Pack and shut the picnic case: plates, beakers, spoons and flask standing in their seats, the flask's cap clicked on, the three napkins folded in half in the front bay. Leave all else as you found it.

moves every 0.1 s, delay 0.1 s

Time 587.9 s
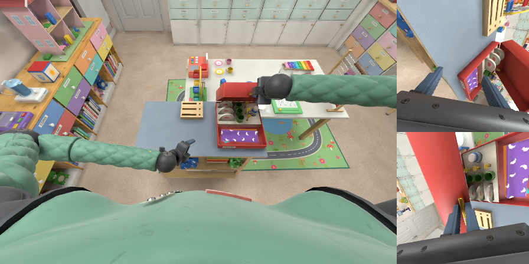C561 R571643379500578563499563422012e682566297 L492694333543567560539426555080e348623301 E500560

R498519475510500500500
R498520477510500500500e501518493
R499521478510500500500e499517495
R499522478511500500500e498520495
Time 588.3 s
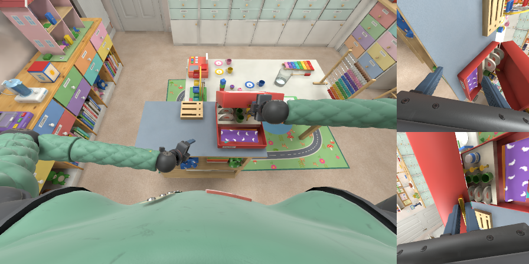C561 R570651370500568573500573432012e684573293 L492694333543567560539426555080e348623302 E500560

R499522479511500500500e497521496
R499523480510500500500
R499524481510500500500
R499524482510500499500
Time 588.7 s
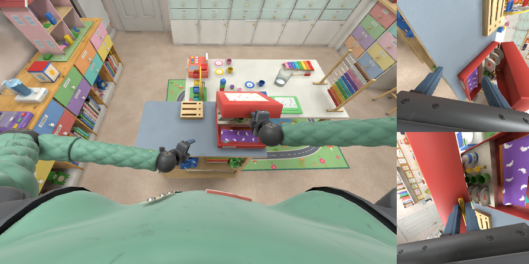C561 R571662361500556583499583444012e683582289 L492694333543567560539426555080e348623302 E500560

R499525483510500499500
R499526483511500500500e491524502
R499527484511500500500
R498526486510500500500
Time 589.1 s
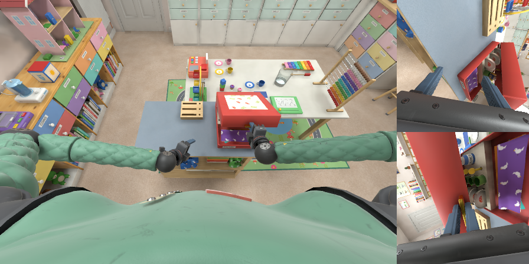C561 R571673354500542591500591458012e681592288 L492694333543567560539426555080e348623302 E500560

R499527487510500500500
R499527488510500500500e487525505
R499528489510500499500e486525506
R498527491510500500500e484526506
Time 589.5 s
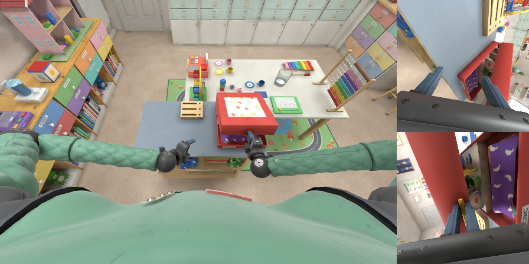C561 R571685349500529596499596471012e676603289 L492694333543567560539426555080e348623302 E500560

R499525492509500500500e485524504
R499523493508500500500e486522504
R499518495507500500500
R500514496506500500500
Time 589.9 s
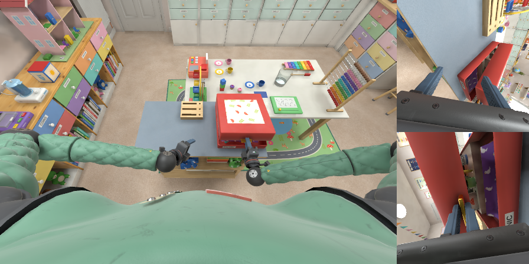C561 R570697345500515599499599485012e670613290 L492694333543567560539426555080e348623302 E500560

R499510497504500500500
R499507498503500499500
R500503499
hold
